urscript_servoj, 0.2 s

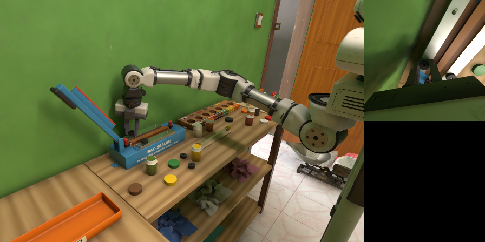R joints 6 102 -88 71 93 -93 -66, 805 304 86, 13 -2 -99, -75 -65 -9, 24. Torso joints 511. Base. Camera 149 743 495, 61 -67 -42, -73 -68 4
servoj([0.1061, 1.7773, -1.5394, 1.2305, 1.6297, -1.6270, -1.1555])
rq_move(199)
set_torso([0.511])
set_base([0.000, 0.000, 0.0000])

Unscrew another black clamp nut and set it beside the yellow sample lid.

servoj([0.1117, 1.7757, -1.5350, 1.2349, 1.6325, -1.6223, -1.1550])
rq_move(163)
set_base([0.000, 0.000, 0.0001])
